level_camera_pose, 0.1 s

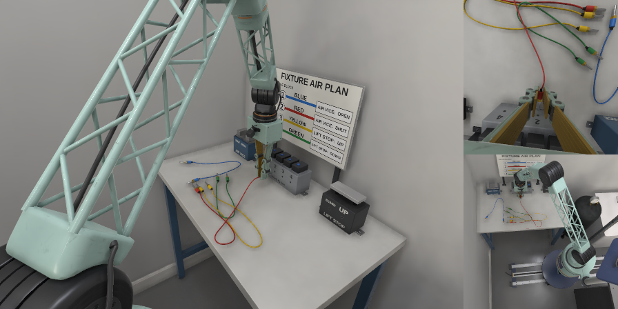R 125 579 909, 2 100 1, -53 0 85, 13. Camera 1485, 0 48 88, 100 0 0
R531645477502600501447500585013

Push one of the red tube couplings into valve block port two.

R532645478502600501447500585007
